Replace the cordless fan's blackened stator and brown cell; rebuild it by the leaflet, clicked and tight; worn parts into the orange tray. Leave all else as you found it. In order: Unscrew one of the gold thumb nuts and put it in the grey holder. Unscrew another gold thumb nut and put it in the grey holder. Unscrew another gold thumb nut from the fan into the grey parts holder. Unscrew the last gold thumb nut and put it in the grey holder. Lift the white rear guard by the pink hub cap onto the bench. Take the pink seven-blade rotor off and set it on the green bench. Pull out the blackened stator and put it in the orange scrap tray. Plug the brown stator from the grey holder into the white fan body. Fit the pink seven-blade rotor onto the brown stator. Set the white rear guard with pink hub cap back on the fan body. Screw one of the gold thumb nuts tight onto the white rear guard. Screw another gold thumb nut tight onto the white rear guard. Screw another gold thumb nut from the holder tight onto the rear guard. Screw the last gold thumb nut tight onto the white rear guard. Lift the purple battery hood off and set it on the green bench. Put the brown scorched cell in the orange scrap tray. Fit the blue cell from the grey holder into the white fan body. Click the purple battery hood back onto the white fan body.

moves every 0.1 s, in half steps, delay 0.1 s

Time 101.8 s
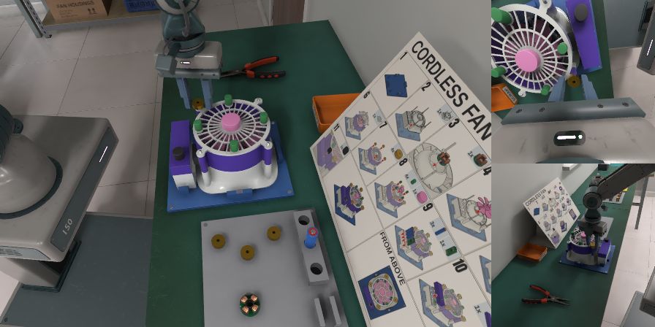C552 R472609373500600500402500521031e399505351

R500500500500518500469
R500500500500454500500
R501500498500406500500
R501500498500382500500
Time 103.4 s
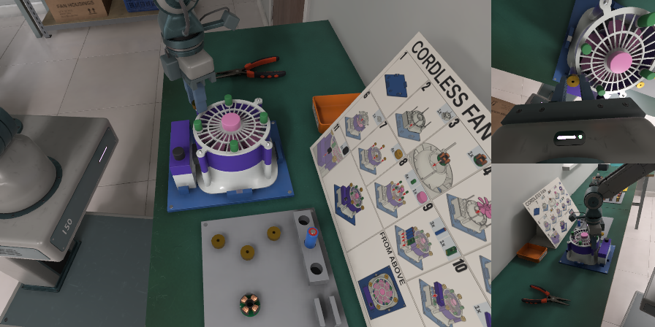C552 R471609373500600500564501423024e400505346

R502500501500376500500
R502500501500376500500
R502500501500378500500
R502502501500378500500
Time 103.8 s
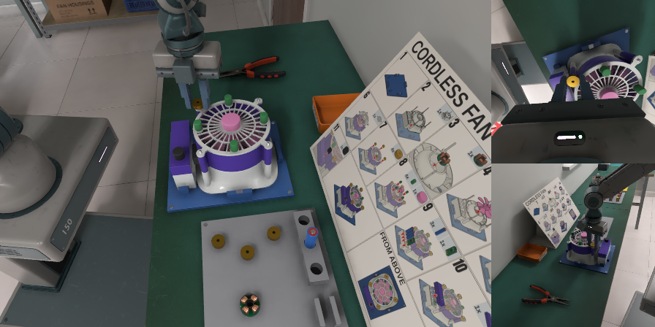C552 R471609373500600500600500502024e401505345

R502502501500378500500
R502502501500376500500
R500502500499376502500
R500502500499378502500
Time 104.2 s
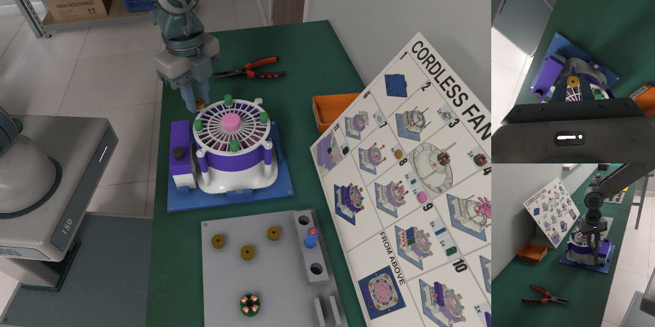C552 R471609373500600501561500579024e402505343

R500502500500386500500
R500502500500428500500
R501502498500472500500
hold
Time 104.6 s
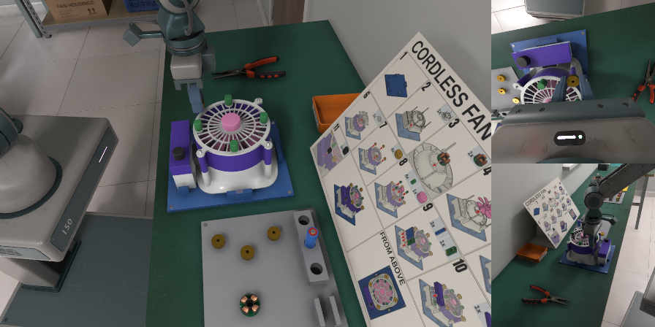C552 R472609373500600501491499600024e402506340

hold
R500502500500550500510
R500502500500600500507
R500502500500622500500
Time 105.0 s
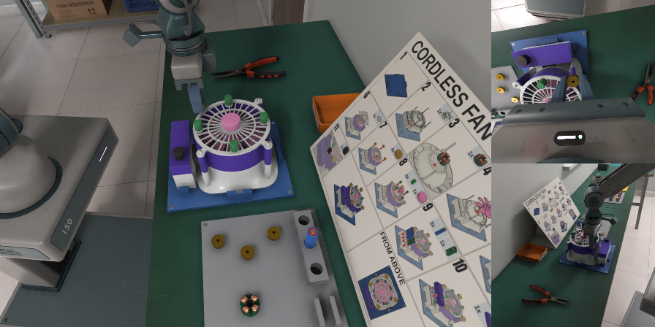C552 R472609373500600501501499600026e402506341

R500500500500622500500
R500498500500622500500
R500498500500622500500
R500500500498622499500
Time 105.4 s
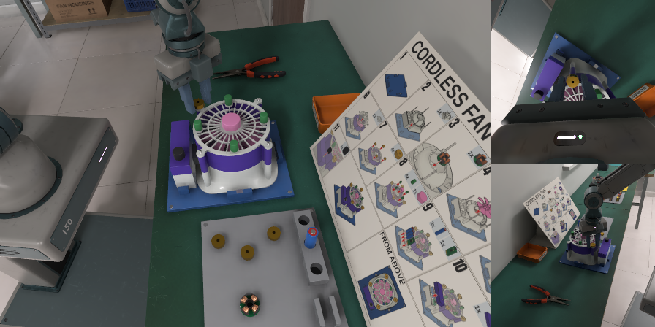C552 R472609373500600501579500562031e402505343

R500500500500622500500
R500500500500622500500
R499498497500622500500
R500500500500620500500
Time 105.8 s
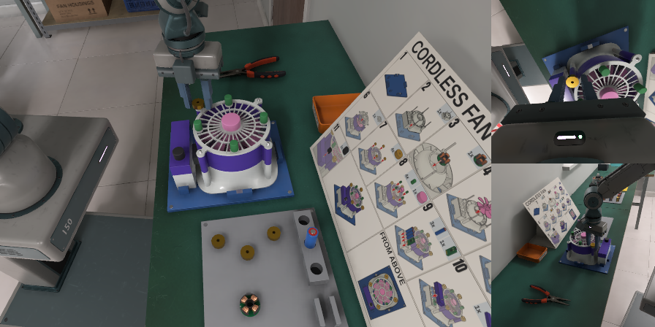C552 R472609373500600500597500477031e401505346

R500500500500620500500
R500500500500622500500
R500498500500622500500
R500500500500622500500
